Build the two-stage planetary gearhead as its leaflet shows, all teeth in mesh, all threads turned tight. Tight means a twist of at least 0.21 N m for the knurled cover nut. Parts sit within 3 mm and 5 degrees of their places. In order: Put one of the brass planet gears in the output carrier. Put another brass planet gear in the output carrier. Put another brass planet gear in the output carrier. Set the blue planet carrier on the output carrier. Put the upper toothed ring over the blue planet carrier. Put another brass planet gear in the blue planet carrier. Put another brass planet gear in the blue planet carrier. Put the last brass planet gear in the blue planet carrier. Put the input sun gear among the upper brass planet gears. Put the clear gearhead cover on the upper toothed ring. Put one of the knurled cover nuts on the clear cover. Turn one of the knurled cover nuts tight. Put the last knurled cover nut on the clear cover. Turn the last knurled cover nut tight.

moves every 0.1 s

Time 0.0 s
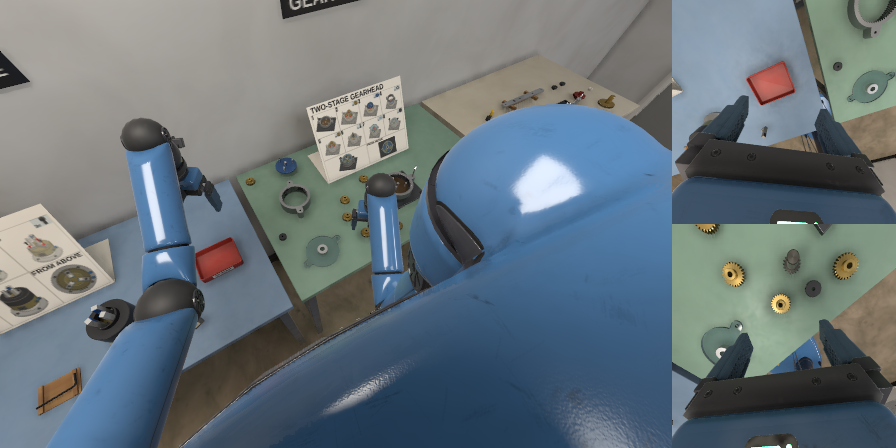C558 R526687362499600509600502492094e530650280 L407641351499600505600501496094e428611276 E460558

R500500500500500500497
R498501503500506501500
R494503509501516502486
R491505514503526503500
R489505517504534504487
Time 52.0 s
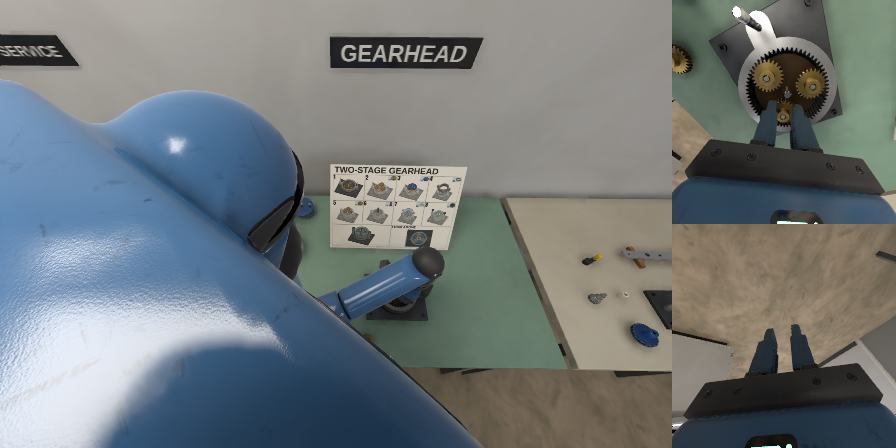C557 R658690145533593487568486572022e565646183 L550697312500600500557500582022e478650281 E552557

L492477501501496499500
L483470503502493498500
L472467510502490496500
L463469519503486494500
L459475526503484494500
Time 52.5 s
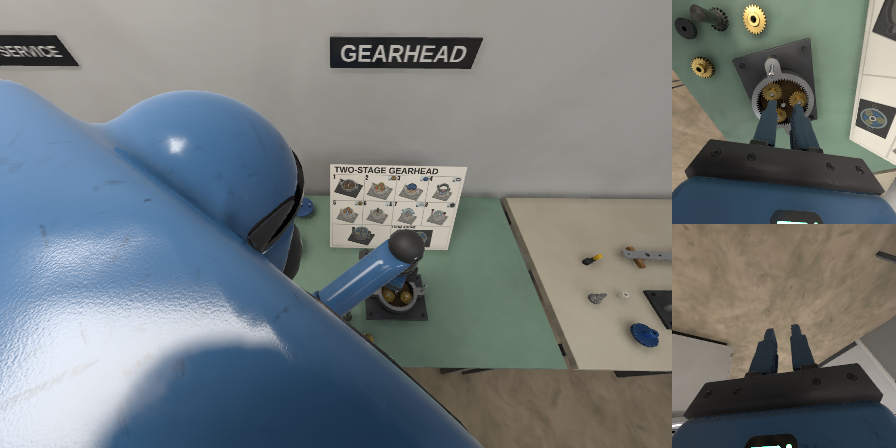C557 R658690145533593487568486572022e565646184 L536680318507600505540493592022e470650277 E552557

L457482531503483496500
L457489535502482498500
L458494537502481499500
L458497538502480500500
L458500538501480501500
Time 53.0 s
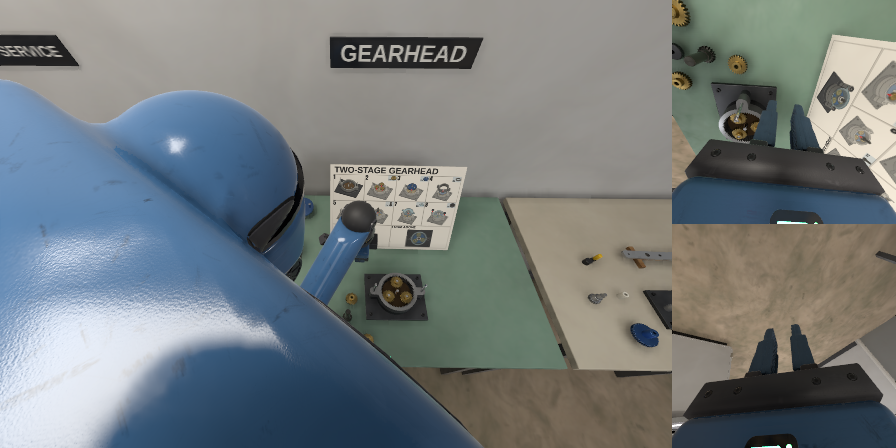C557 R658690145533593487568486572022e565646184 L513675337509599511505489599022e467650270 E552557

L458502539501480501500
L459504541501480501497
L460506541501480501500
L460508541501480501500
L461509542501480500500
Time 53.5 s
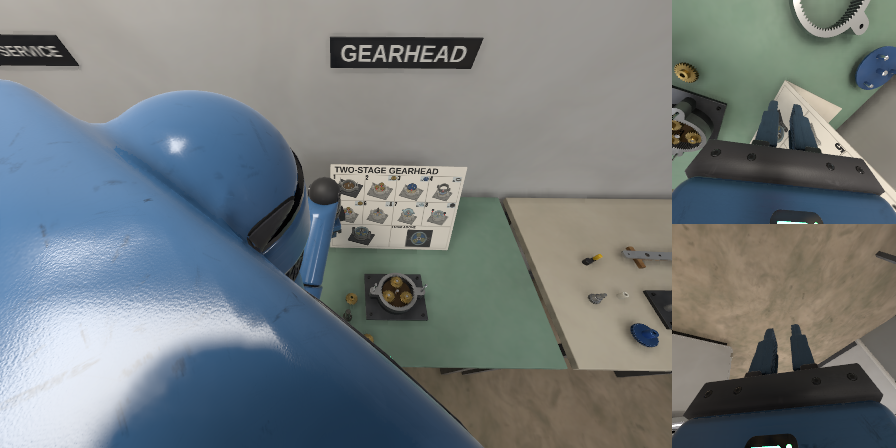C557 R658690145533593487568486572022e565646183 L494678356504599513472489595019e474650277 E552557

L463510543501480500500
L464511543501480498500
L465512544502481496500
L467513544503482493500
L469514545504483491500
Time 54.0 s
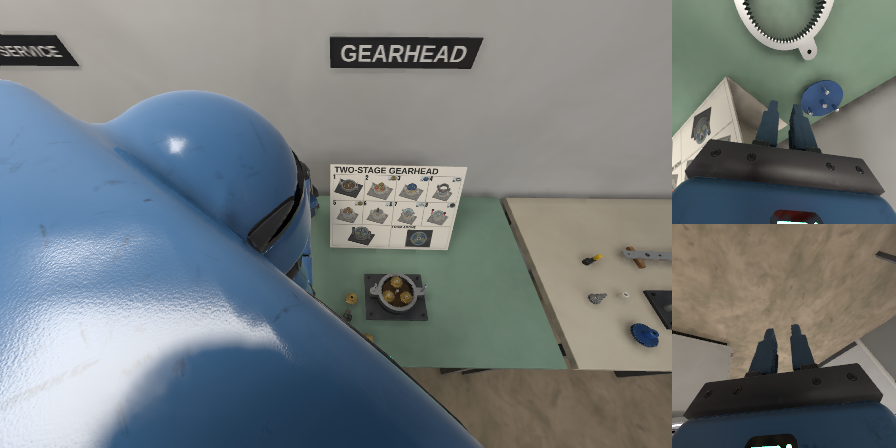C557 R658690145533593487568486572022e565646183 L473685382508598517437491577019e474649294 E552557

L473515545505485489500
L478516543505486488500
L486514535504489490500
L493511526503492493500
L499507516502495496500
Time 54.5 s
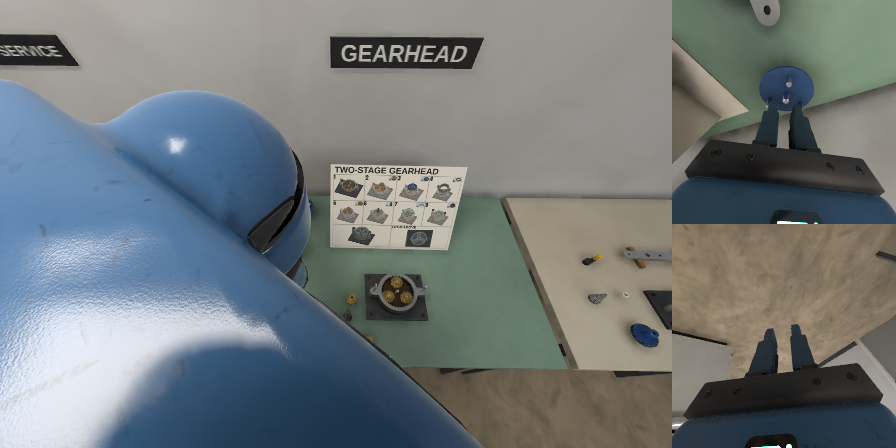C557 R658690145533593487568486572022e566646183 L465692401520594526421500562019e469646307 E552557

L501504509501497498500
L502502504
L501500501
hold
hold
hold
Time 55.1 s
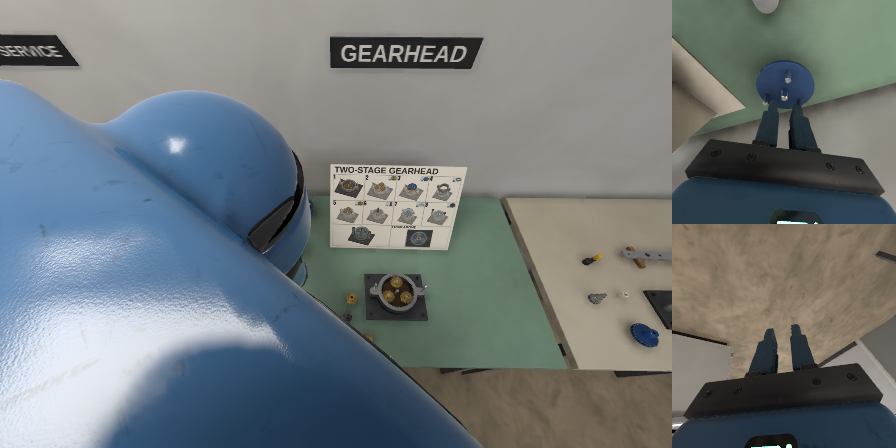C557 R658690145533593487568486572022e565646183 L465693402521594527420500560019e469645309 E552557

hold
hold
L500510498500498500500
L500520497501497500500
L500521498501498500500
L499515499
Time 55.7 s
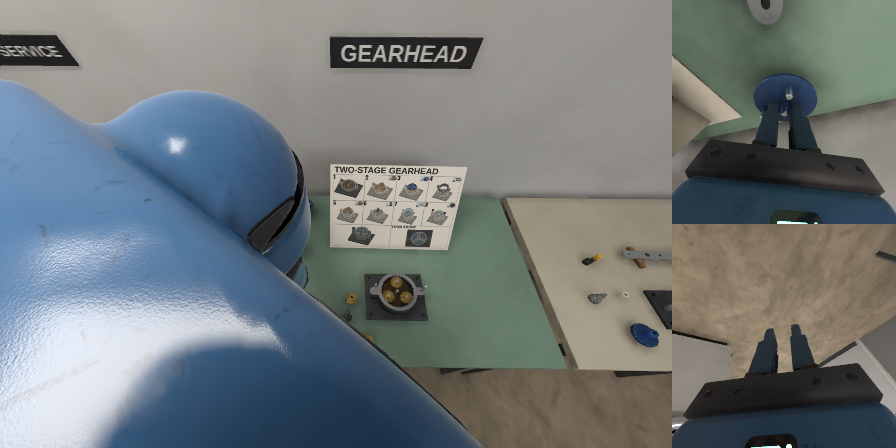C557 R658690145533593487568486572022e565646183 L465699402520594528419500558019e469646307 E552557

L499507500
hold
hold
L500500500500500500481
hold
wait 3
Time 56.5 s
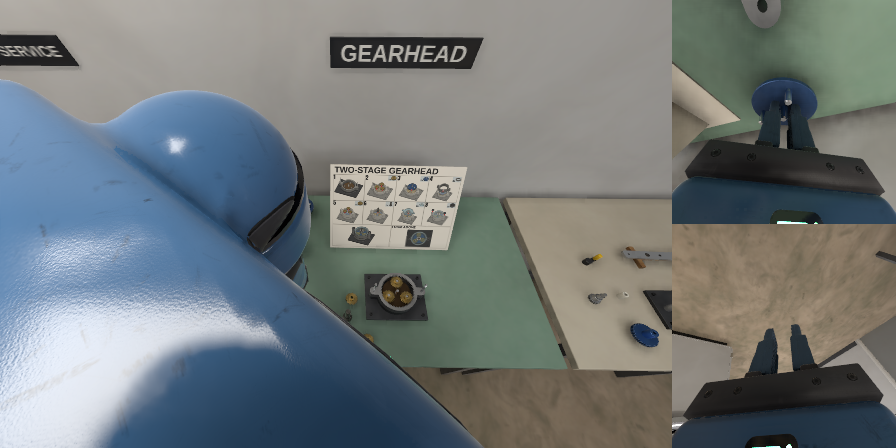C557 R658690145533593487568486572022e565646183 L465701402520594528419500558010e469646307 E552557

hold
hold
hold
L500495500
L499490500
L490483500499501501500
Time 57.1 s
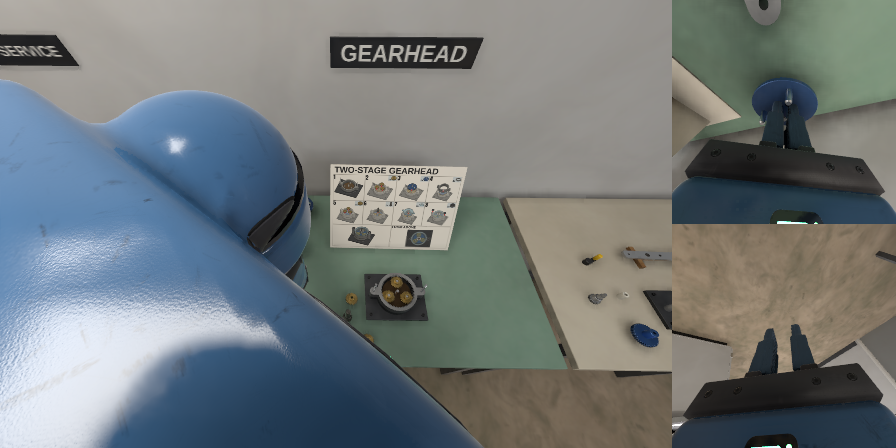C557 R658690145533593487568486572022e565646183 L465699401520594528419500558009e469646307 E552557

L481476497499502503500
L484468486498503506500
L493464472496504510500
L509467462495505512500
L523473458495506511500
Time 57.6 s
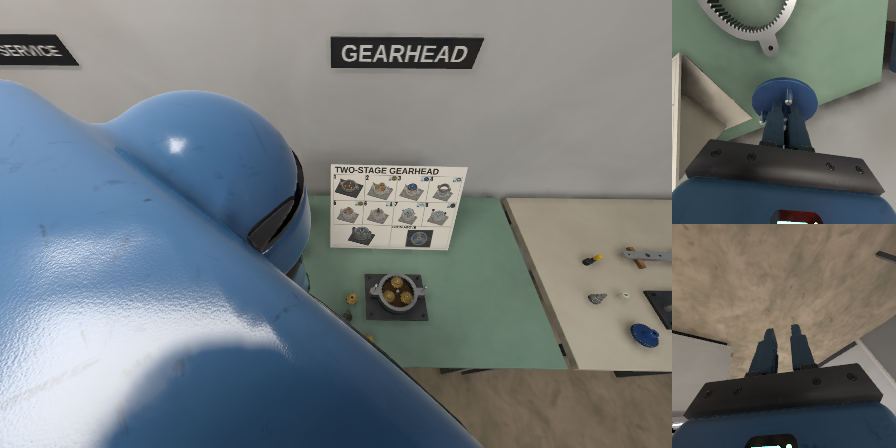C557 R658690145533593486568486572022e566646183 L462682389506598521424491564009e470647302 E552557

L533479457496506509500
L537484456496506506500
L540488457497507502500
L541490458498508500500
L543492458499508499500
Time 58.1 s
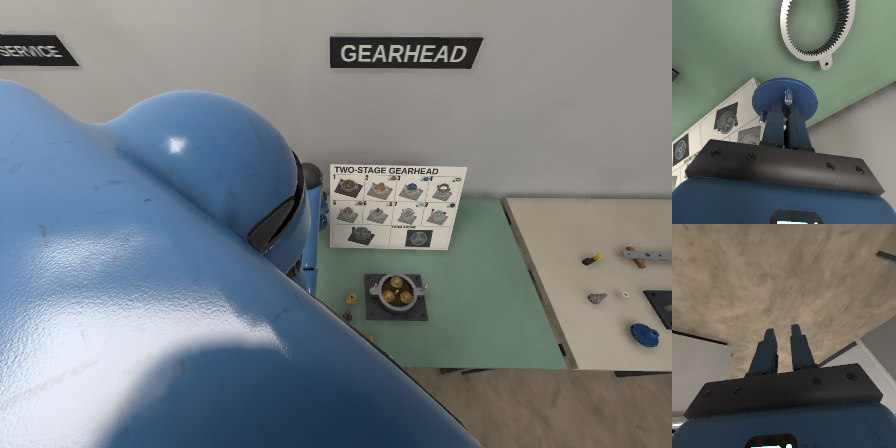C557 R658690145533593486568486572022e565646183 L480674368501599517433488573009e475650286 E552557

L544493458499507498500
L545495458498507498500
L546496459498508497500
L546498460498508497500
L546500461498507497500
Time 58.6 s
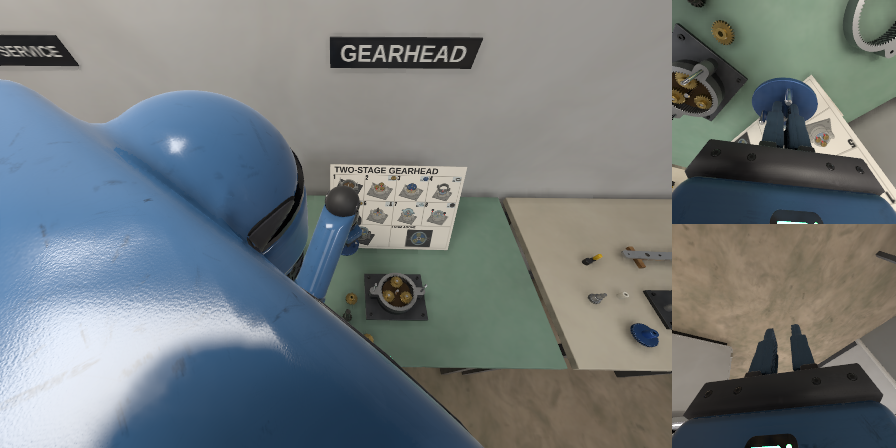C557 R658690145533593487568486572022e565646184 L505672346506599514443491582009e471650273 E552557

L547501461499507495500
L547502461499508493500
L547504462500508491500
L547507463501507489500
L546511466501506489500
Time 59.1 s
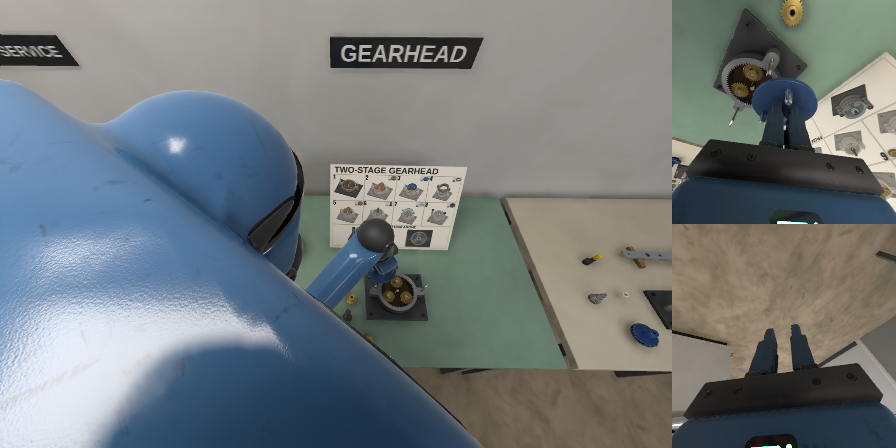C557 R658690145533593487568486572022e565646183 L533675323522597513455498589009e463649270 E552557

L542515470501505491500
L531517478501504493500
L520517487501504495500
L510513495
L504508498
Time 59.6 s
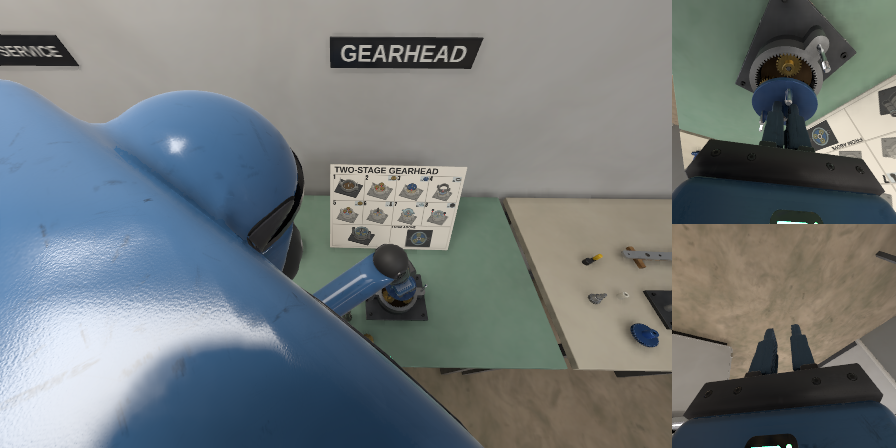C557 R658690145533593487568486572022e565646183 L545683316531594514460500592009e459649271 E552557

L501504499
L500501500
hold
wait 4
L500501500
L500503500500501500500
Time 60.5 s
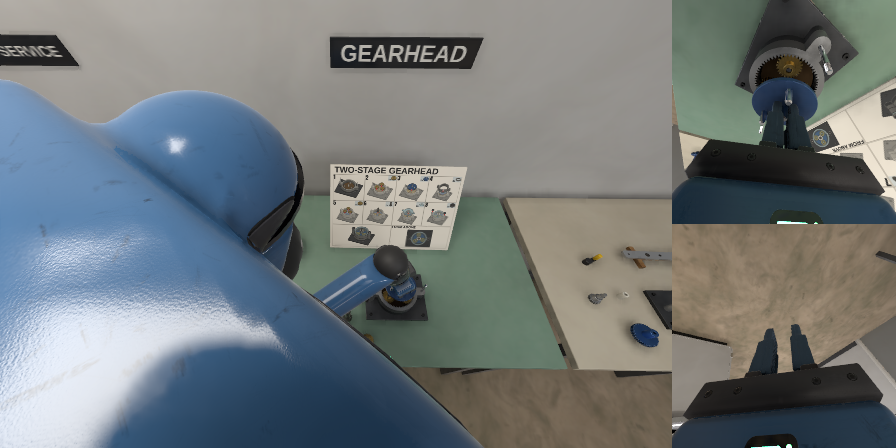C557 R658690145533593487568486572022e565646183 L545684316531594513460500592009e459649271 E552557

L499504499
L499505499500501500500
L499505500500501500500
L499505500500501500500
L500505500500501500500
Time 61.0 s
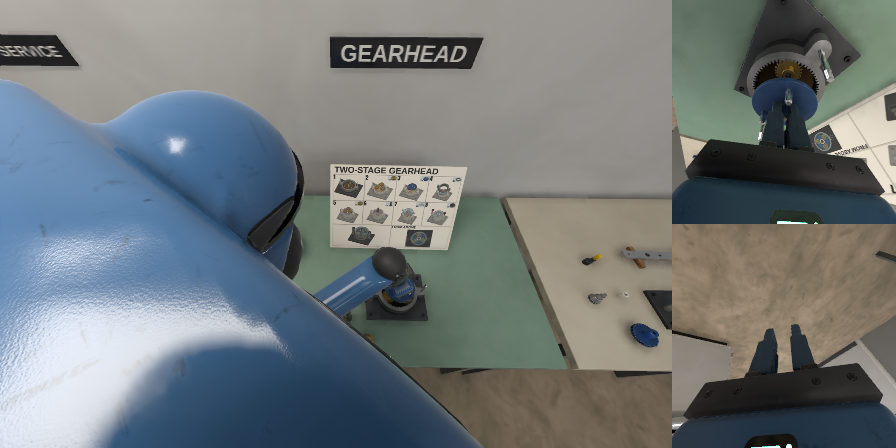C557 R658690145533593487568486572022e565646183 L545687315532594513462500593009e458648270 E552557

L500505499500501500500
L500503500500498500500
L500502500500494500500
L500501500500497500500
L499501500500504500500
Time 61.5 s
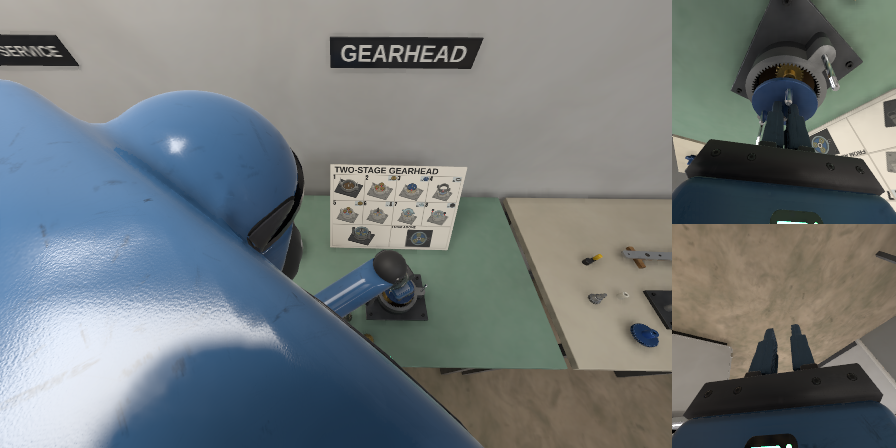C557 R658690145533593487568486572022e565646183 L545689315531594514459500591009e458648271 E552557

L499500500500509500500
L500499500500510500500
L500499500500504500500
L500500500500496500500
L500500500501491500500
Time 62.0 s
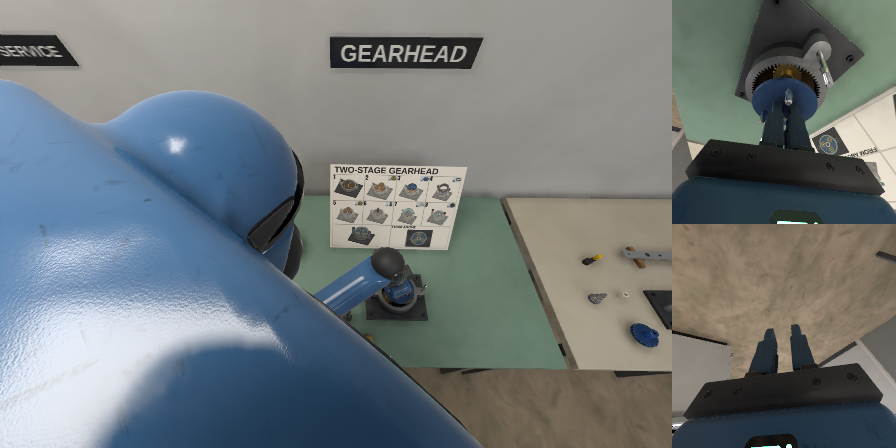C557 R658690145533593487568486572022e565646183 L545689315532594511468500595009e458648270 E552557

L500500500501491500500
L500500500500498500500
L500500500499508500500
hold
L500501500500498500500
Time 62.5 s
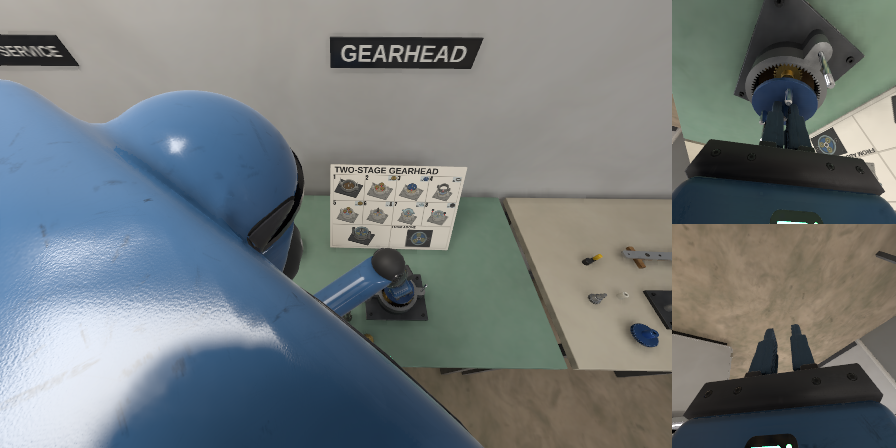C557 R658690145533593487568486572022e565646183 L545689315532594511466500594009e458648270 E552557

L500502500
L500503500
L499505500500497500500
L499506500500491500500
L500503500500487500500
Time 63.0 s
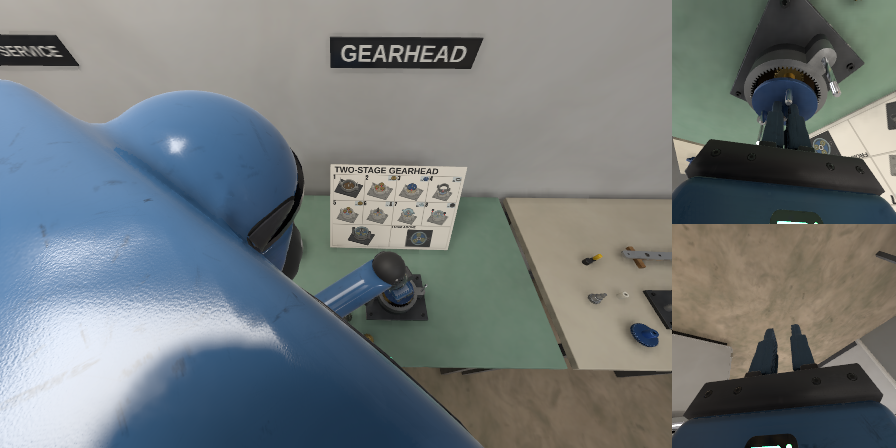C557 R658690145533593487568486572022e565646184 L545691316531594514460500591009e457648271 E552557

L500501500500487500500
L500501500500487500500
L500501500500487500500
L500501500500491499500
L500500500500496499500
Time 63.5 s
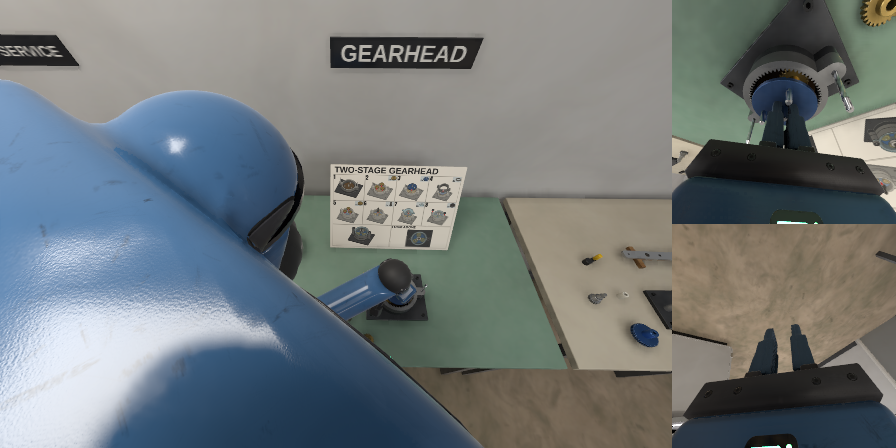C557 R658690145533593487568486572022e565646183 L545692315526594521438500578009e457648272 E552557

hold
hold
L500500500500500500510
L500500500500500500508
hold
hold
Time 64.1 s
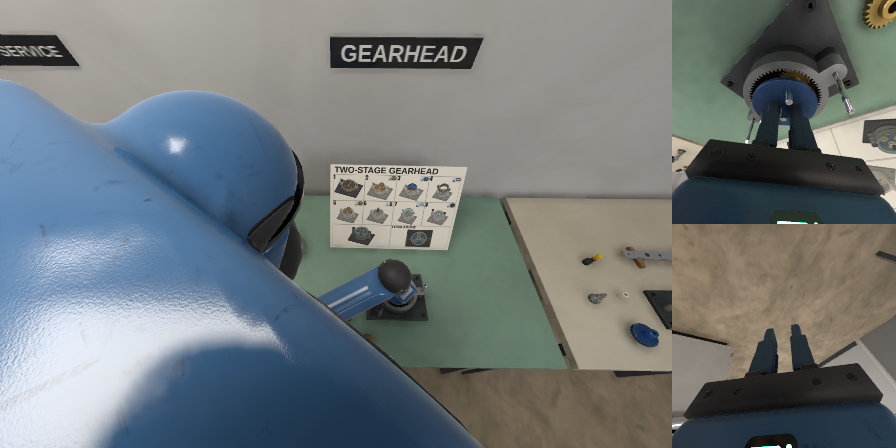C557 R658690145533593487568486572022e565646184 L545692316526594521437500578019e457648272 E552557

hold
hold
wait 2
L500496500
L500491500
L500487500
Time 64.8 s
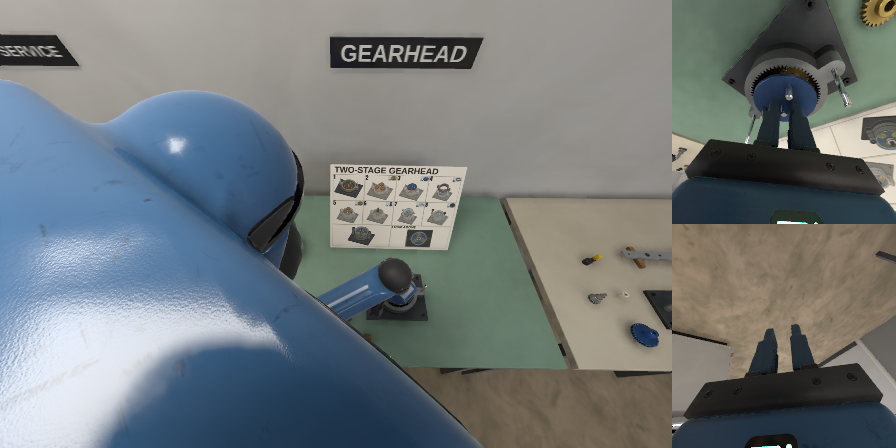C557 R658690145533593487568486572022e565646183 L545690315527594521437500578017e457648272 E552557

L500484502499500500521
L502477511498497496500
L504471522497494492540
L505470533497491494540
L504472539498490499527
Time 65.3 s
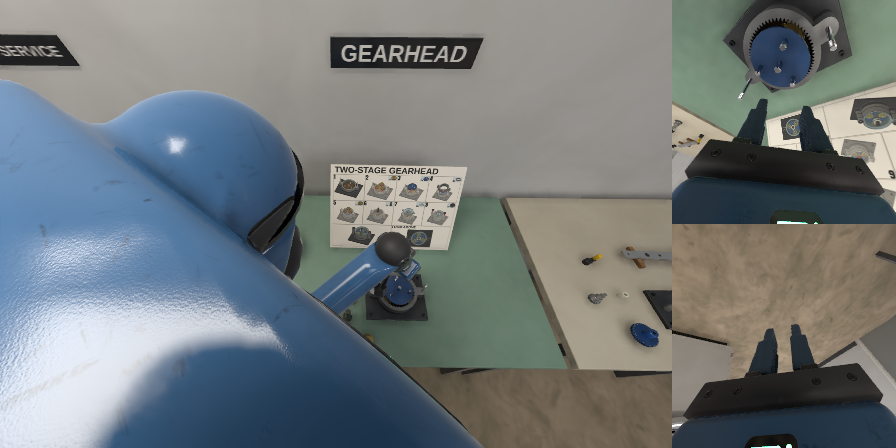C557 R658690145533593487568486572022e566646184 L547676327532593520430509571053e464650273 E552557

L502478533498492503500
L501486522497494506500
L501492513
L500495506499499502500
L499497502
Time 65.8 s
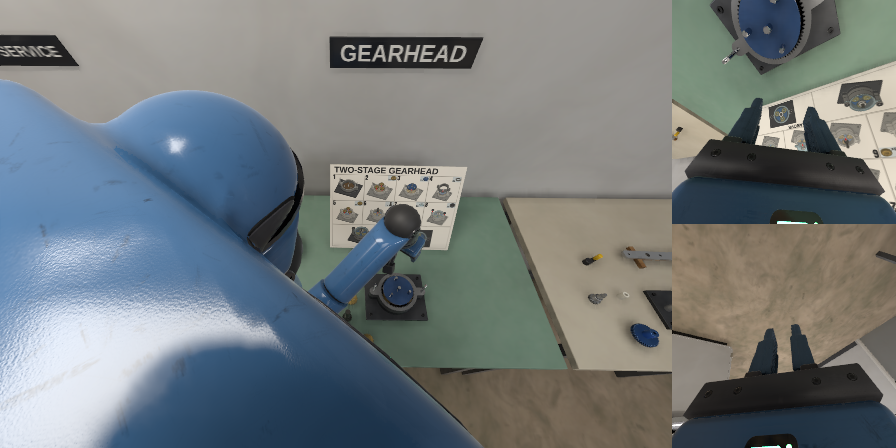C557 R658690145533593487568486572022e565646183 L547670335525595519424507565058e476650281 E552557

hold
hold
hold
hold
B497495505
B493487514
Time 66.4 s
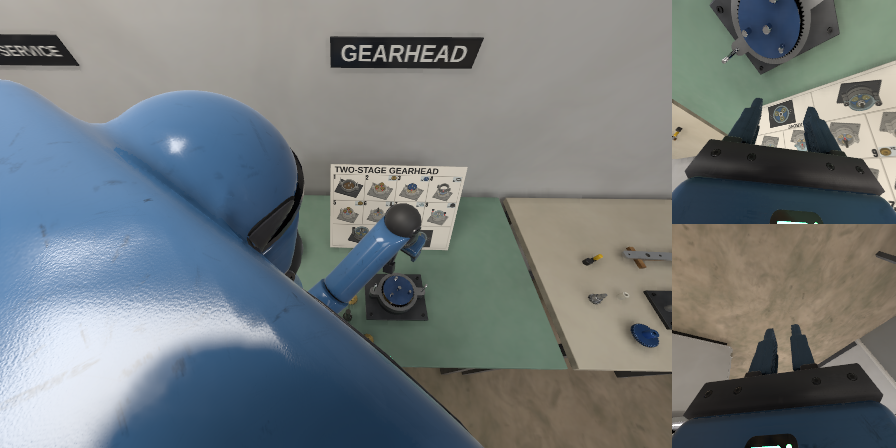C557 R658690145533593487568486572022e566646183 L547670336525595519424507565058e476650280 E552557

B488479523
B485473530
B482467535
B481465537
B481466537
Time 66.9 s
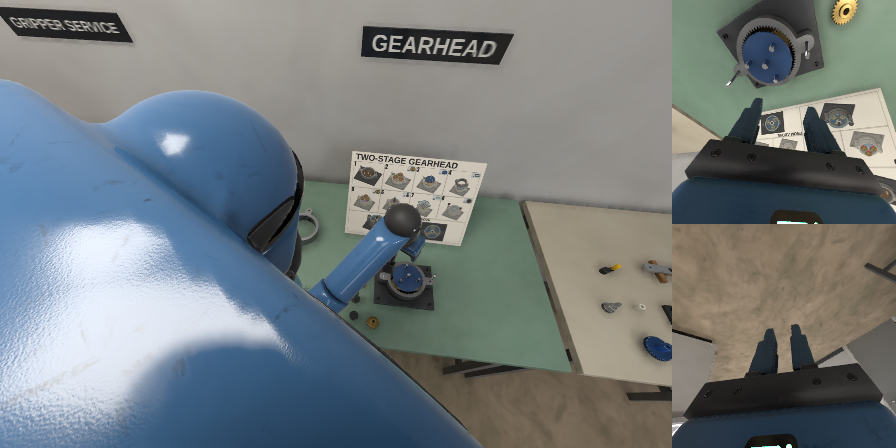C557 R658690146533593487568486572022e566646184 L547669336525595519424507565058e477650282 E552557

B483469534
B487475528
B491482520
B495491510
B496499508
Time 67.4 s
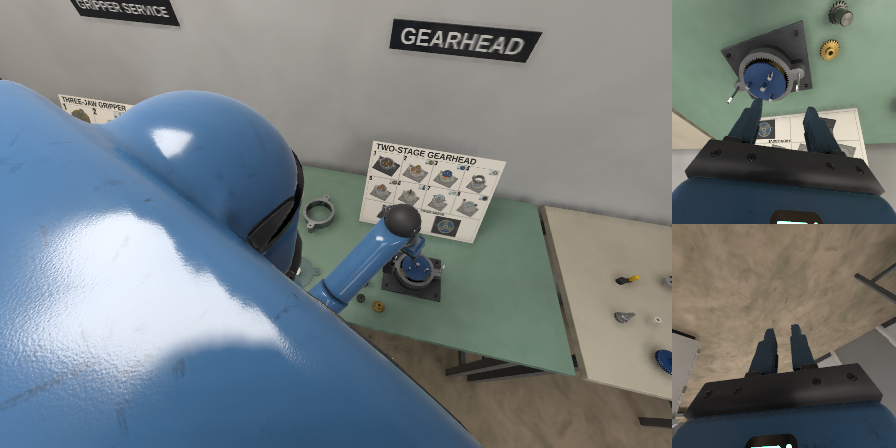C557 R658690146533593487568486572022e565646185 L547669336525595519424506565058e476650282 E552557

B493506518
B487511535
B481515550
B477517559
B476517562
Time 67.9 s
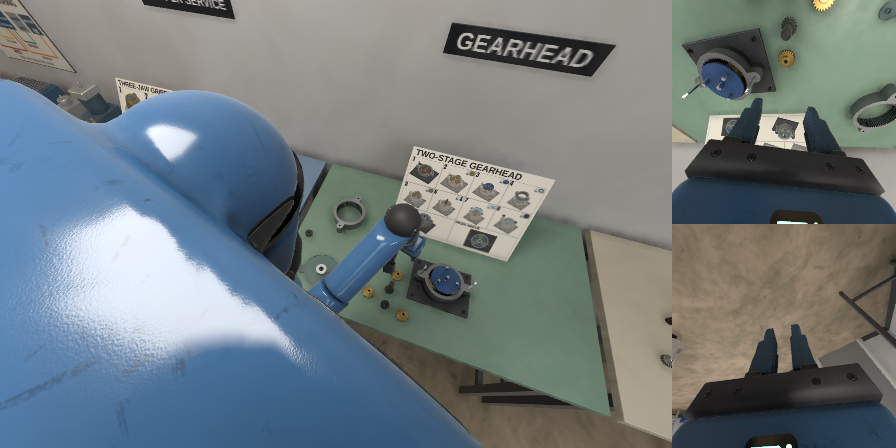C557 R658690145533593487568486572022e565646183 L547670336524595519424506565058e476650281 E552557

B477517560
B480515553
B485511540
B492506523
hold
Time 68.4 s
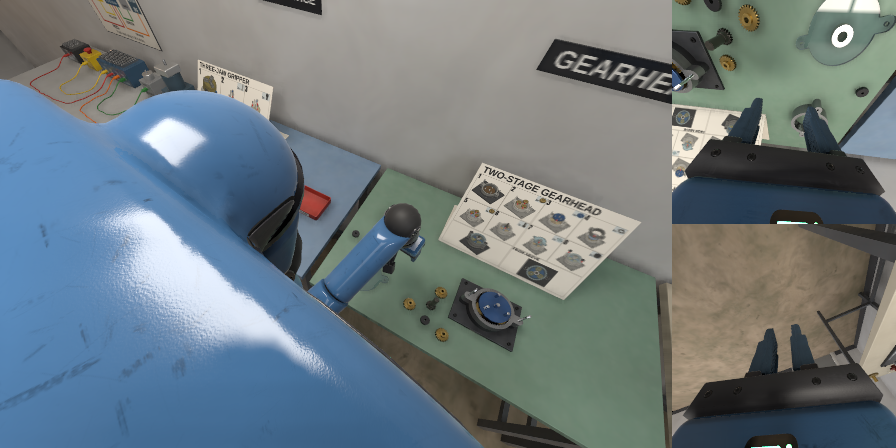C557 R659689145534593486568486572022e567646183 L548669336525595519424507565058e477650281 E552557

hold
hold
hold
hold
hold
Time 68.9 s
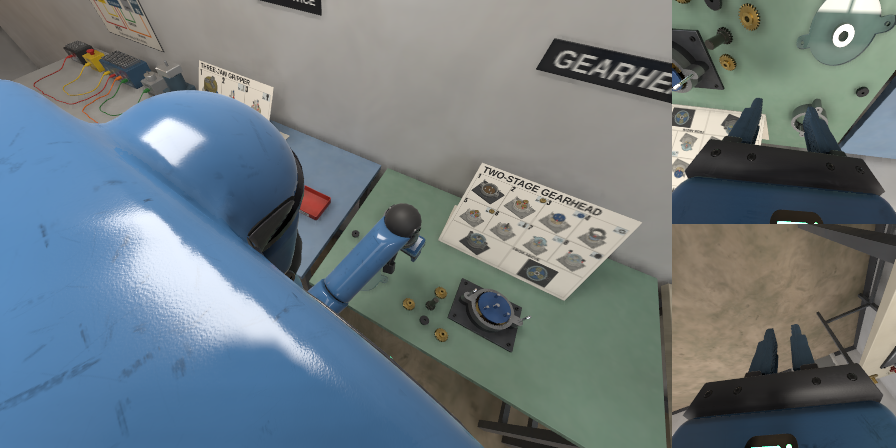C557 R658690145533593487568486572022e565646184 L547670336524595519424506565058e476650281 E552557

L501506513499497500500
L506513527498494500500
L511519539499489498500
L513522549501485496500
L511523553501482496500
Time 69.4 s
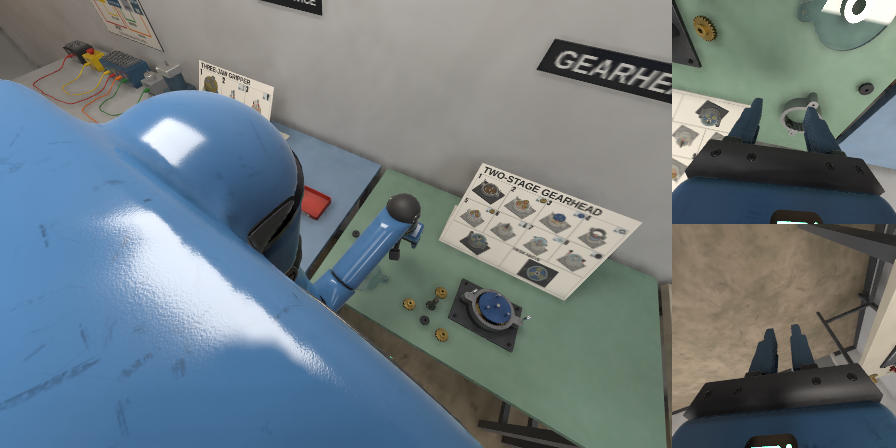C557 R658690145533593487568486572022e565646184 L551676349524595520417509555058e483650288 E552557

L510522553500481496500
L510523551498480496500
L510523549495481498500
L508522540490484504500
L505520531484487510500
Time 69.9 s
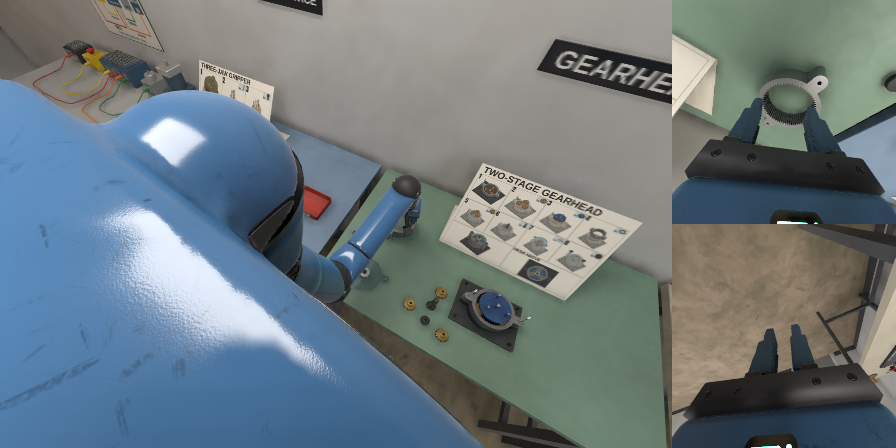C557 R658690145533593487568486572022e566646184 L557690378518596520403514519058e496644306 E552557

L503516522484490512500
L502512515487493510500
L500508508492496507500
L499504504496498504500
L499502501
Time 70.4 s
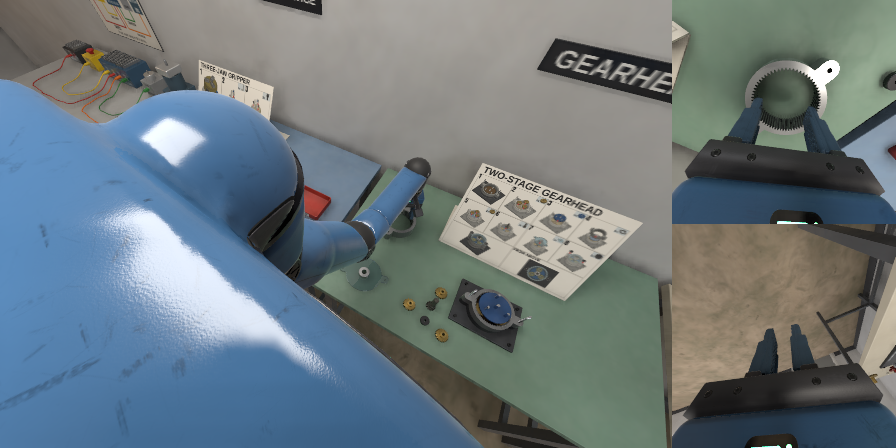C557 R658690145533593487568486572022e565646183 L557697386500600500400500506058e508631323 E552557

L500501500500499500500
L500500500
hold
hold
hold
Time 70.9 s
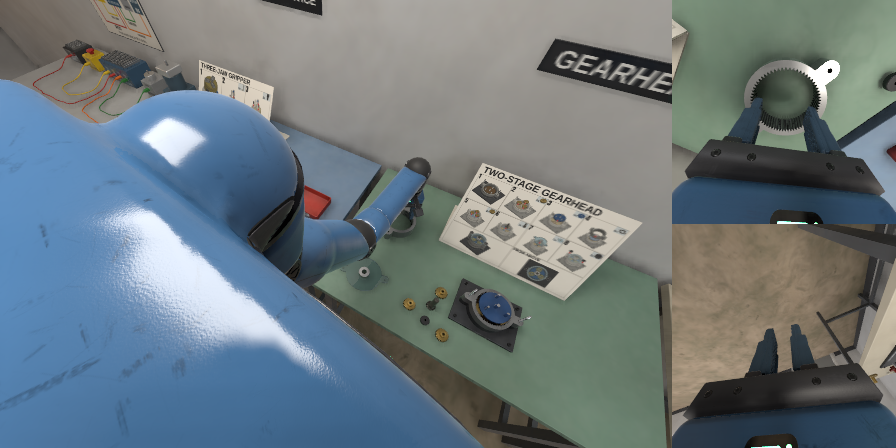C557 R658690145533593487568486572022e565646183 L557697386500600500400500505058e508631323 E552557

hold
L498510499500498500500
L497519498500496500500
L498519498
L500513500500499500536
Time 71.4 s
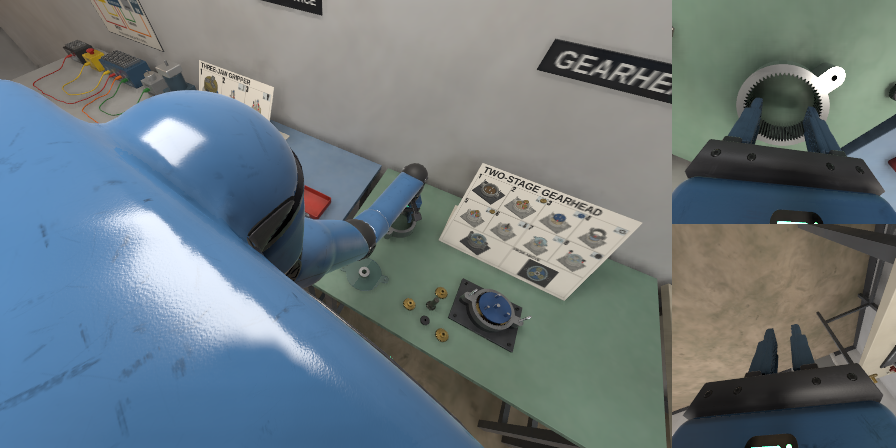C557 R658690145533593487568486572022e565646184 L557703386500600500400500502058e508631323 E552557

L500507500
L500503500
hold
hold
hold
